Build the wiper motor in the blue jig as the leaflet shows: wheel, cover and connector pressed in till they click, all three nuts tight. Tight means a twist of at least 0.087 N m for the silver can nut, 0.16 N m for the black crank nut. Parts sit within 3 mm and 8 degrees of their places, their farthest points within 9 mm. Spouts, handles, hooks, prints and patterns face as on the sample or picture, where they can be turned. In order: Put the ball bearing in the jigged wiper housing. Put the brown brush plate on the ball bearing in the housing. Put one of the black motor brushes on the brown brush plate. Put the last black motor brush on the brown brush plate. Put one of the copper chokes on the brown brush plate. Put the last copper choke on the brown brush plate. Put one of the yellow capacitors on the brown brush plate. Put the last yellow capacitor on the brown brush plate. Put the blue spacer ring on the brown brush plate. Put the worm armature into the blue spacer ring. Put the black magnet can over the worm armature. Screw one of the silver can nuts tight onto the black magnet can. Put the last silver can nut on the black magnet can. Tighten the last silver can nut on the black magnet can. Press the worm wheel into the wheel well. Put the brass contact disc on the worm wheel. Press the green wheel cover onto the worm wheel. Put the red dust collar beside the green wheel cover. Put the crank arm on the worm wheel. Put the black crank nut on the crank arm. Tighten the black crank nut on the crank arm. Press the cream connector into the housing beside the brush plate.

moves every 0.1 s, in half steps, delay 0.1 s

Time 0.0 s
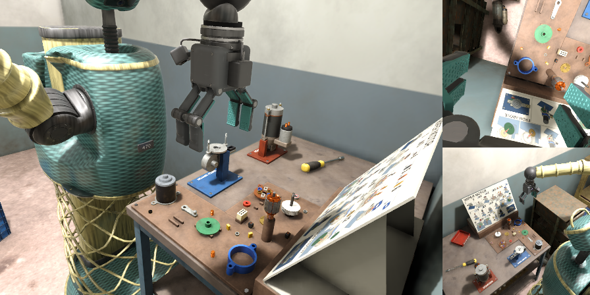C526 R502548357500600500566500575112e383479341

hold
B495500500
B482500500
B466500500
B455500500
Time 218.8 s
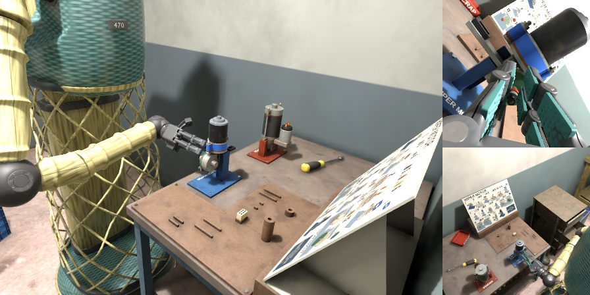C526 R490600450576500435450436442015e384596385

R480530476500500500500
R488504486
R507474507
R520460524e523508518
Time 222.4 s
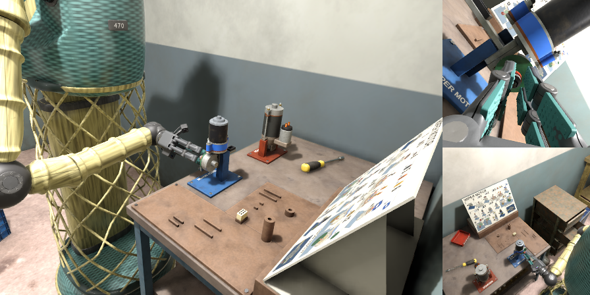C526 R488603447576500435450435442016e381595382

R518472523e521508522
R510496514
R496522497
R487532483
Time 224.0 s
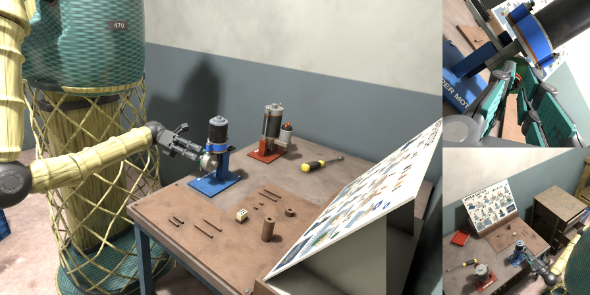C526 R488602447576500435450435442016e382595383

R517476519
R510498512
R496522497
R487532483
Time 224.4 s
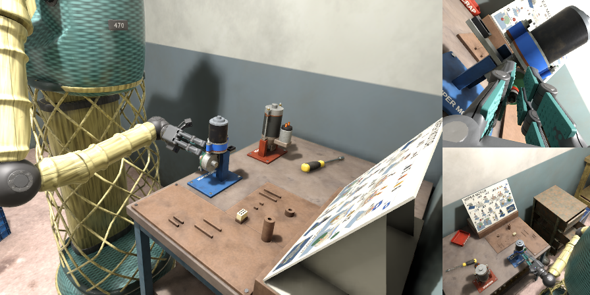C526 R490601449575499434450436442015e384596385

R483522481
R488504488e481498491
R500490502
R510488512
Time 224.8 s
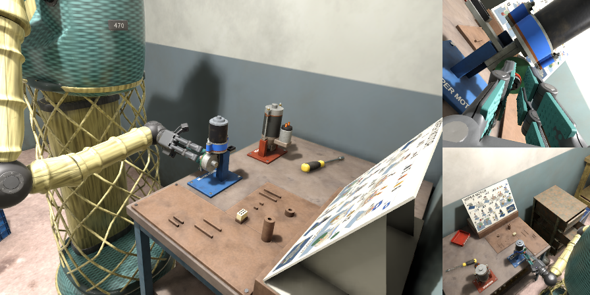C526 R488603447576500435450436442015e381595383

R508488510
R503498505500500500486
hold
R500500500
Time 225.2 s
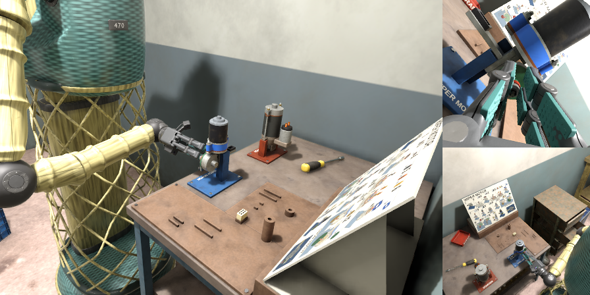C526 R489601449576500435450436442011e383596384

hold
R500500500502500498500
R498498498517500485500
R497498495531500473500
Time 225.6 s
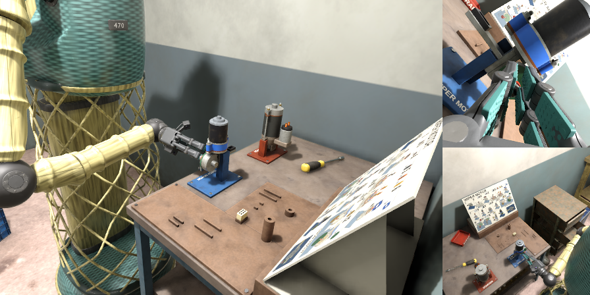C526 R489601448576500435447441439010e382596384

R495496495540502466500e474510510
R495498495540502466500
R496498497526500478500
R498498500510500492500
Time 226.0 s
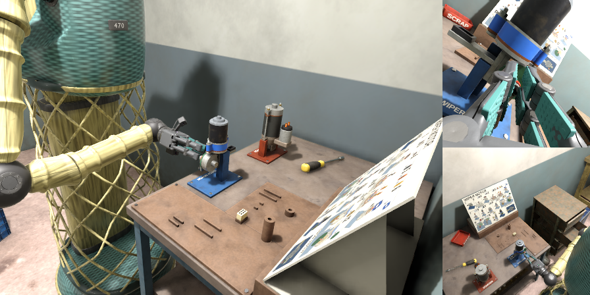C526 R488601448576500435438469428010e378597385

R500498500
hold
R500498500503500496500
R498498498517500485500
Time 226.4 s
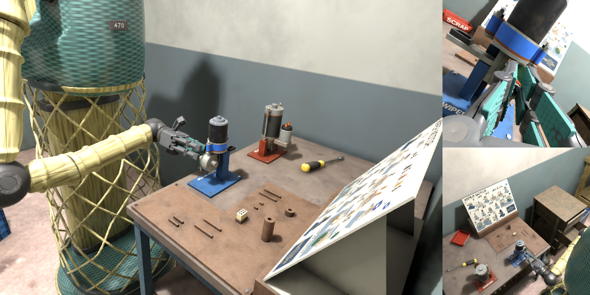C526 R488601448576500435438471427010e378597385

R497498495533502471500
R495498495540502466500e474508512
R495500495538500468500
R496500497524500480500
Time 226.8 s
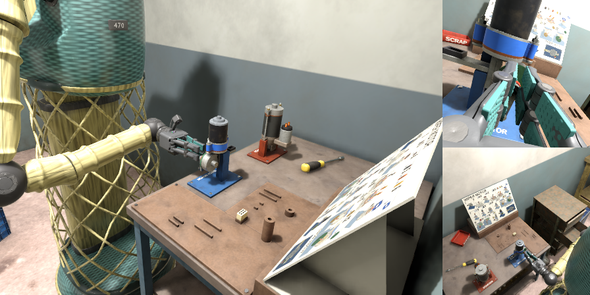C526 R488600447576500435435505425010e374598387

R498500500508500491500
hold
hold
R498500498517500487500
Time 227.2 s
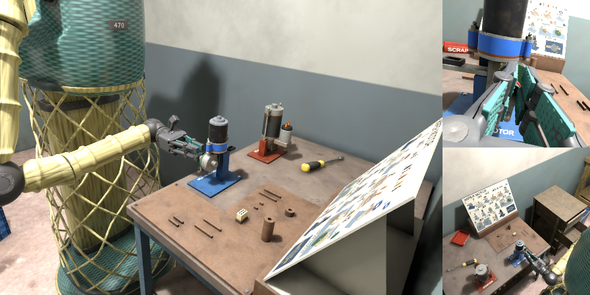C526 R487600446576500435435511425009e373598387

R497502495533500473500
R495502495540500466500e476508510
R495502495538502466500
R496502497524502478500
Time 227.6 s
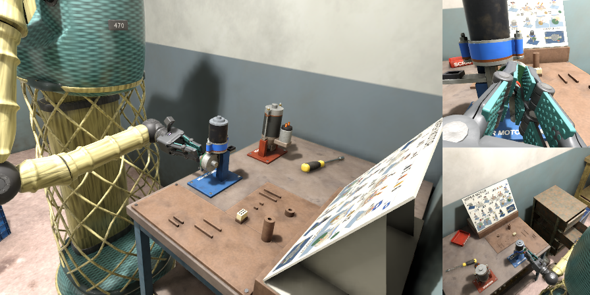C526 R486601445576500434442546433010e369599388

hold
hold
hold
R500500500502500498510
R500500502502500500507
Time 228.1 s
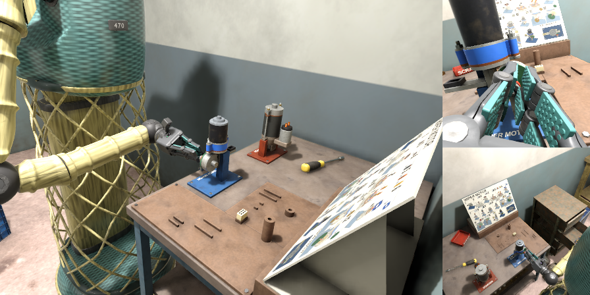C526 R486601445576500434443548434010e369599388

hold
hold
R498500502
R488500510
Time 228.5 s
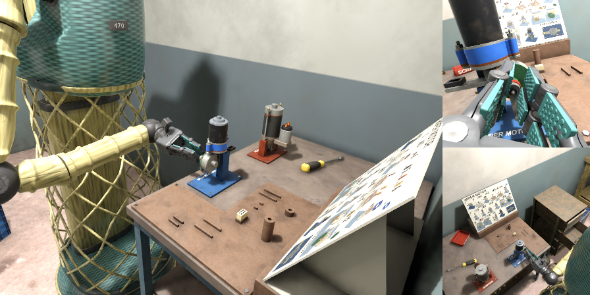C526 R486601446575500434442548434017e369600389

R477500514498500502528
R467500500490500512500
R461500477481498525500e465482470
R461500444473494540500e456464440
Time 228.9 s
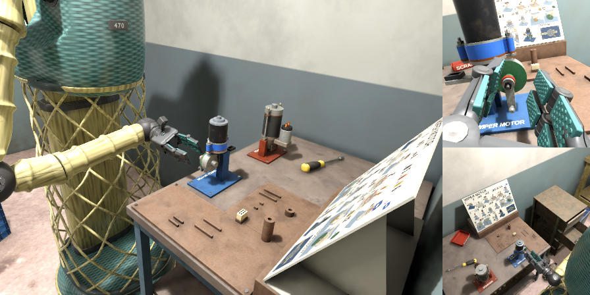C526 R480601445576503435439538430045e364598386

R467502421464488553500e458446414
R495502414465476563500e474426390
R524504421472464568500e496410384
R546504433480458568500e504412397
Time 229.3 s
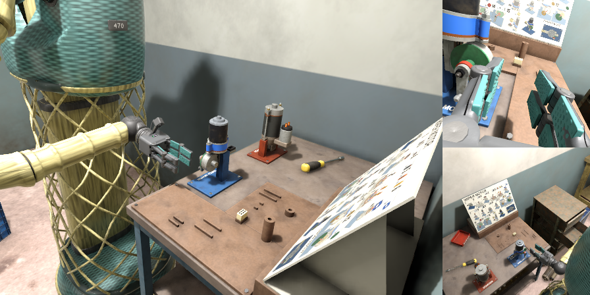C526 R478602428581523445446492416045e358583365

R554504444487456563500e518414410
R557502453492458557500e537410413
R558502457495458554500
R559502462499458553500
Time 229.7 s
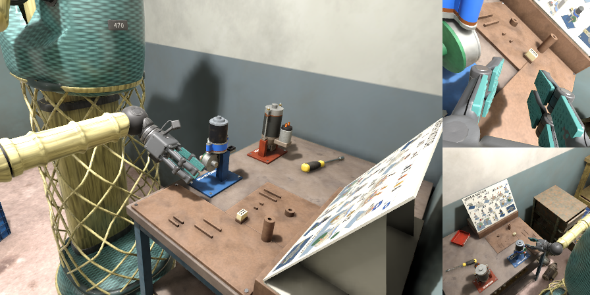C526 R490603417577554468483469406045e365564346

R559504462499460553500
R559502462499460553500e585398444
R559502462499460553500e591398455
R562502460499458555500e602396465
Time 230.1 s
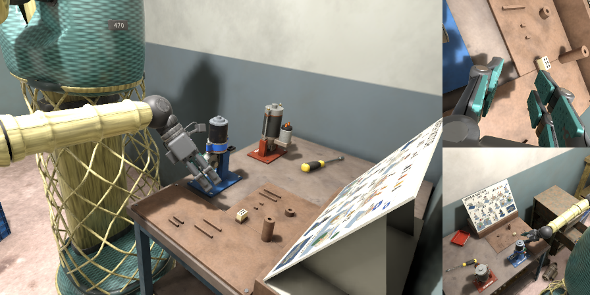C526 R502604409558580487523469408045e382543334

R562502460497458554500e611404481
R555500465498464548500e601422493
R546498471499470542500e587442503
R537502476498474536500
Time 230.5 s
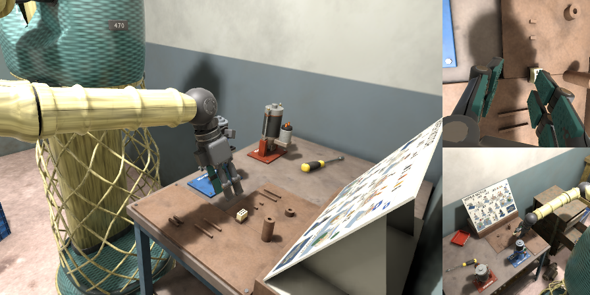C526 R513604401529596498556481419045e402526331

R534504478499476530500
R534508478499476530500
R532514477497478530500
R525522484498482522500
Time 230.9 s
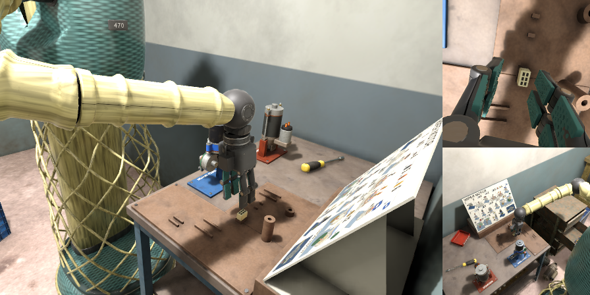C526 R520606396506600500572495431045e417520334

R516526491500490514500
R505518495499496506500
R500506498
hold
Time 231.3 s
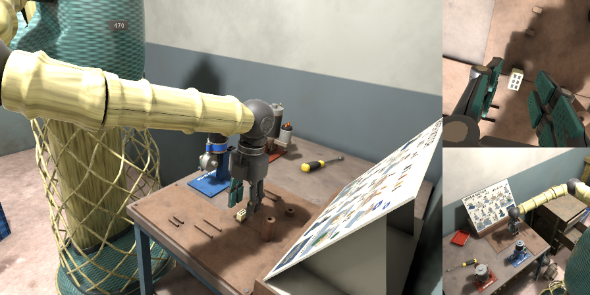C526 R522610394500600500576500434045e422520337

hold
R500508500500498500483
R500518500
R500524500
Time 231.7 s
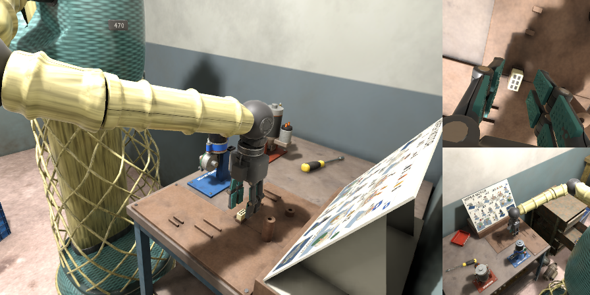C526 R522612394500600500576500435028e422521337

R500524500e499518506
R500518502
R498510502
R500504500
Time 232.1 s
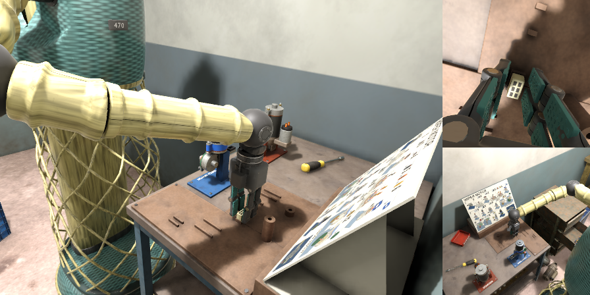C526 R522615394500600500576500435028e422524338

hold
hold
R500498500500500500473
hold
hold
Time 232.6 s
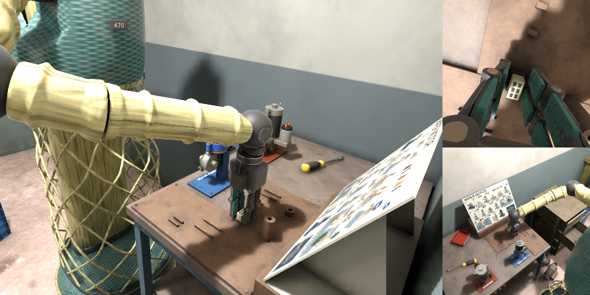C526 R522616394500600500576500435024e422524338

hold
hold
hold
R500484502
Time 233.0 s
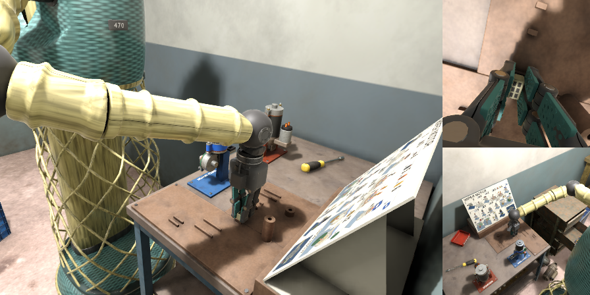C526 R522616394500600500576500435015e422524338

R500464502
R500434500
R500412502e496460485
R501396506e498454486
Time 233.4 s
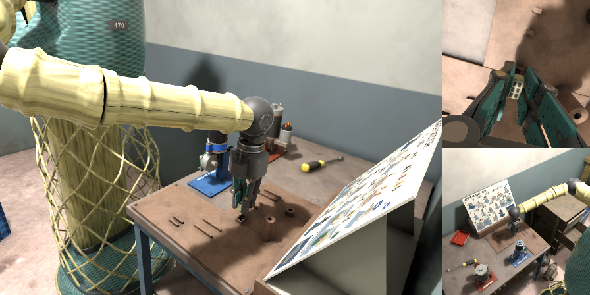C526 R522603394501600500576499435015e421517335

R499394516e504450489
R497396540e515454496
R494406568e531460507
R492426594e544472518
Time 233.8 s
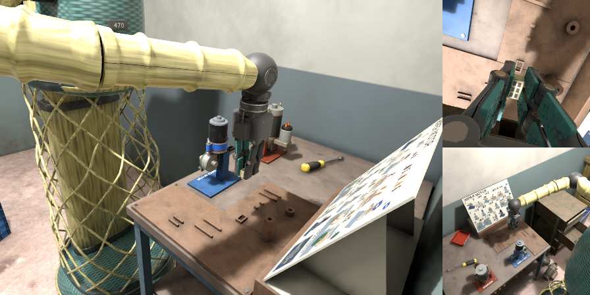C526 R522581402500600500576499435015e424507334

R493440612e556482528
R491452622e563490535
R491456624e571490545
R490456626e571490547
